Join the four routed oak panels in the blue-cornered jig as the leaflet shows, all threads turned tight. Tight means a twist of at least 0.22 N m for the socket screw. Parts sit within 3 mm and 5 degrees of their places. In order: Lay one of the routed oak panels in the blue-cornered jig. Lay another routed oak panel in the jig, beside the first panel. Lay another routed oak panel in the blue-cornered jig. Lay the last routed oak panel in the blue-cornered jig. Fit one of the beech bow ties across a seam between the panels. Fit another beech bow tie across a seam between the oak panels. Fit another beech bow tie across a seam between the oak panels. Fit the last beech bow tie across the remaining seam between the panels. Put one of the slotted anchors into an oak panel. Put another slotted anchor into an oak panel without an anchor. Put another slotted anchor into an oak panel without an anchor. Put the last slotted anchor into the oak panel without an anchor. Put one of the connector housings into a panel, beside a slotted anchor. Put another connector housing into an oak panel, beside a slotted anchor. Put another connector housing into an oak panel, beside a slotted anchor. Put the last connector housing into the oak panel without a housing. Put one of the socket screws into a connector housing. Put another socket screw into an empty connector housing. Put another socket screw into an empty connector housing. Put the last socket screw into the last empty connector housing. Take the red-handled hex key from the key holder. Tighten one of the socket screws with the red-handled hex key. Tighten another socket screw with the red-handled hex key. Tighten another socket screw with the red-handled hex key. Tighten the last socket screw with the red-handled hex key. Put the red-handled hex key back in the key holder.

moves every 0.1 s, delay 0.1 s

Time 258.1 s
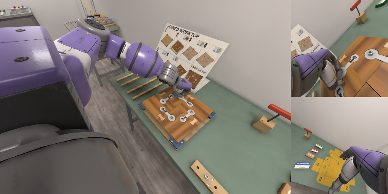C549 R603528178500600500589500545096t515488623i521606624m504606625r487607622e537511115 L550618352505599511407508465000t518466606i519444608m507456567r490458559e457539344 E553549

L500494500
L500493500
hold
hold
hold
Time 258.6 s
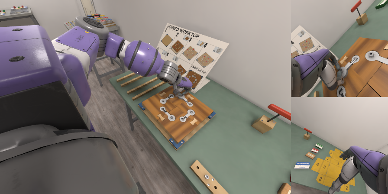C549 R603528178500600500589500545096t515488623i521606624m504606625r487607622e537511115 L549616352504599511407508465000t518466606i519444608m507456567r490458559e457538344 E553549

L499501499
L498502499
L498503499
L499505500
L499506500
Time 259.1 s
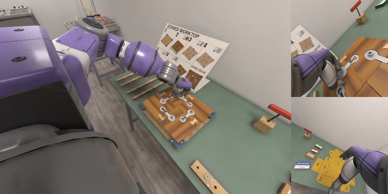C549 R603528178500600500589500545096t515488623i521606624m504606625r487607622e537511115 L549616352504599511407508465000t518466606i519444608m507456567r490458559e456538344 E553549

L499505500
hold
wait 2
L500500499
L500497499
L500495500
